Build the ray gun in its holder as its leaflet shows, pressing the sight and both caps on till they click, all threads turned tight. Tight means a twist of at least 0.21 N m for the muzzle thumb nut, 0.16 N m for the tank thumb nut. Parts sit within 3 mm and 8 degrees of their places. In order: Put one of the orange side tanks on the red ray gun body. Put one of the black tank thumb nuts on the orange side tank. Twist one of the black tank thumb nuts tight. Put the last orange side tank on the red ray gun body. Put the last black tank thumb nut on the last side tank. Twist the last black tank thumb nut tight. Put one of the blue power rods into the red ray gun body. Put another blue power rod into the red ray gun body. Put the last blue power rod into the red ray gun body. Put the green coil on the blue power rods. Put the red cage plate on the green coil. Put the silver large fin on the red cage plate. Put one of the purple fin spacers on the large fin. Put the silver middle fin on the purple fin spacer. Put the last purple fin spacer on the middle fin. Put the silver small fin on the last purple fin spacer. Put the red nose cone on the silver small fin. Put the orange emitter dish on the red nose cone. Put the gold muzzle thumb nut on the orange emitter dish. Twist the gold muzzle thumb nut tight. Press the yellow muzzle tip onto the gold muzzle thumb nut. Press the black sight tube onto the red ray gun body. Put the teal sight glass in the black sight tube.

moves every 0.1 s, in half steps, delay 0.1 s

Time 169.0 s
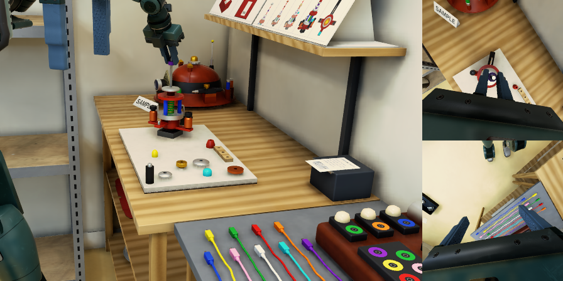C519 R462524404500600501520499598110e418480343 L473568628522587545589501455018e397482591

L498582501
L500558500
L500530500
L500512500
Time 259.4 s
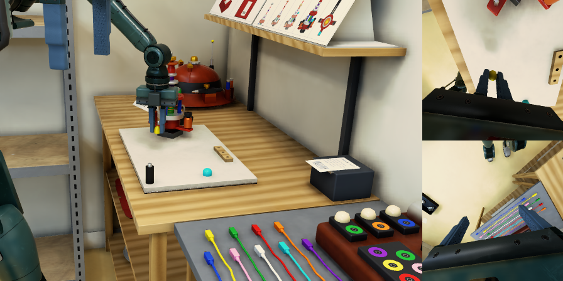C519 R462524404500600501520499598110e418480343 L466602584499600501600501496017e408498594

L506416545500460500500
L506416545500462500500
L508416545500462500500
L508418548500462500500
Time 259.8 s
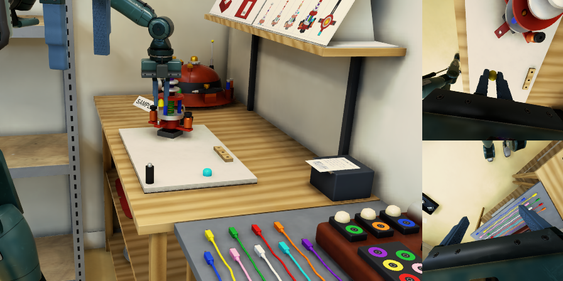C519 R462524404500600501520499598110e418480343 L468584593499600501597500524017e401493594

L508422550500462500500
L507426556500462500500
L508430560500462500500
L511434564500462500500
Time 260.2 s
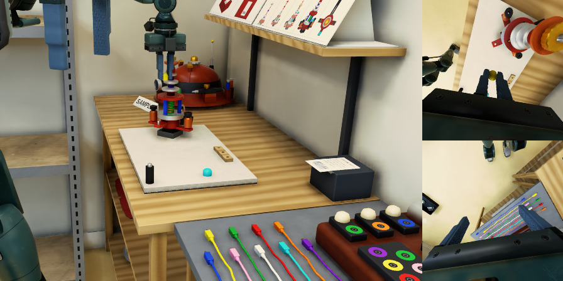C519 R462524404500600501520499598110e418480343 L470567604499600501586500551017e399491593

L512436568500462500500
L511440566500464500500
L510446562500468500500
L507460549501474502500
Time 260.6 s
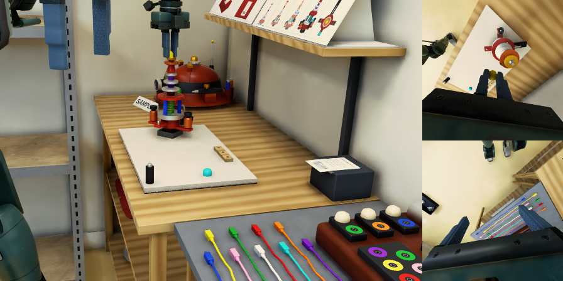C519 R462524404500600501520499598110e418480343 L473554618499600500570500572017e402493594

L506474536501480502500
L505492522502488499500
L502510512502494499500
L499514506
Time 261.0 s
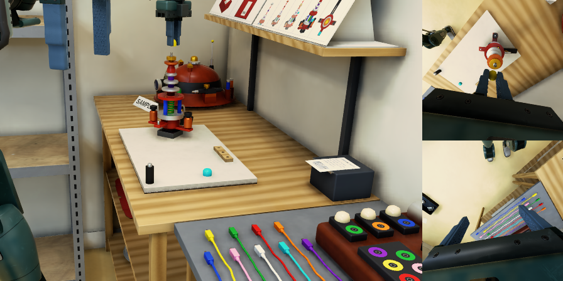C519 R462524404500600501520499598110e418480343 L474550624499600500560500580017e405494594

hold
hold
hold
hold
hold
